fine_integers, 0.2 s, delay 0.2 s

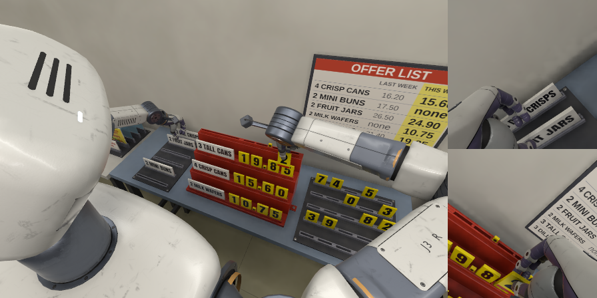R 560 -111 1059, 4 0 -100, 100 -1 4, 2, tips 15 38 124, 23 55 126, 7 56 125, -10 41 60, -21 41 54. L 691 413 887, 4 0 -100, -100 1 -4, 26, tips 15 -26 124, 23 -67 126, 7 -67 125, -10 -40 66, -21 -39 59. Base. Camera 25 -206 1571, 64 37 -67, 44 -90 -8
56039,-11140,105891,22081,21892,429,247,1476,3801,12426,2334,5542,12579,658,5553,12523,-951,4089,5967,-2124,4051,5411,69122,41324,88676,-21964,22121,-406,2593,1510,-2631,12435,2342,-6725,12559,695,-6723,12476,-981,-4006,6612,-2112,-3945,5947,0,0,0

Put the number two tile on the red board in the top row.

60185,-1824,107981,21994,21995,546,41,1560,4486,12214,2272,5244,12483,633,5331,12401,-962,4059,6008,-2076,4040,5469,69109,41310,88689,-21964,22123,-416,2629,1504,-2581,12439,2361,-6750,12558,698,-6812,12482,-986,-4004,6590,-2087,-3948,5953,0,-2,0
